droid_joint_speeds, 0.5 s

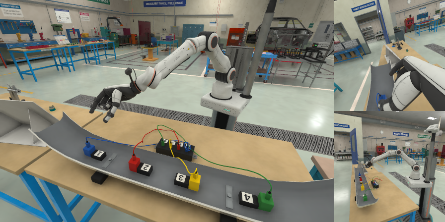R joints 10 44 71 117 -36 -21, 925 -247 228, 76 0 -65, 2 -100 2, 63, tips 21 9 176, 21 124 178, 9 62 105, -14 57 94, -31 56 85. Torso joints 564. Base. Camera 1200 372 580, -68 -55 -48, -63 77 2

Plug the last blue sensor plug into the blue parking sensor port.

[0.00, -0.24, 0.15, -0.01, 0.00, 0.02, 0.54, 0.000, 0.000, 0.000, 0.000, 0.000, 0.000, 0.000, 0.000, 0.000, 0.000, 0.000, 0.000, 0.000, 0.000, 0.000, 0.000, 0.000, 0.000, 0.000]
